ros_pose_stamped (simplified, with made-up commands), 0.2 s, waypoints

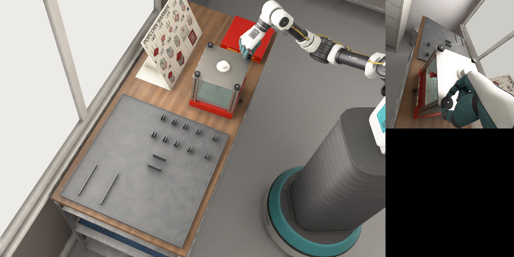R 520 -419 237, 0 0 -100, 79 61 0, 12, tips 13 28 124, 16 64 126, 7 45 69, -10 41 62, -22 41 56. Base. Camera 940 754 1583, -10 -51 -86, -100 5 8
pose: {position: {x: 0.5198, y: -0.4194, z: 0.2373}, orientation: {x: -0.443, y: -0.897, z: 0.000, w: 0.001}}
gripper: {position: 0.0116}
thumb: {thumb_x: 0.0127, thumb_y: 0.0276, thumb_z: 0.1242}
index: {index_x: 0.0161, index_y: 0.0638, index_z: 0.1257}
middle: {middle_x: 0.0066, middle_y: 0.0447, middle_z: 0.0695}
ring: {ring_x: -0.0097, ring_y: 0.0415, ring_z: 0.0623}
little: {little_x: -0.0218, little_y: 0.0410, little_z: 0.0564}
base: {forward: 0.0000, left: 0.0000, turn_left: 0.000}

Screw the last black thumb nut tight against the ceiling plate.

pose: {position: {x: 0.5195, y: -0.4193, z: 0.2375}, orientation: {x: -0.443, y: -0.896, z: 0.000, w: 0.001}}
gripper: {position: 0.0131}
thumb: {thumb_x: 0.0151, thumb_y: 0.0247, thumb_z: 0.1242}
index: {index_x: 0.0147, index_y: 0.0674, index_z: 0.1258}
middle: {middle_x: 0.0065, middle_y: 0.0446, middle_z: 0.0691}
ring: {ring_x: -0.0098, ring_y: 0.0415, ring_z: 0.0625}
little: {little_x: -0.0215, little_y: 0.0410, little_z: 0.0559}
base: {forward: -0.0002, left: -0.0001, turn_left: 0.000}
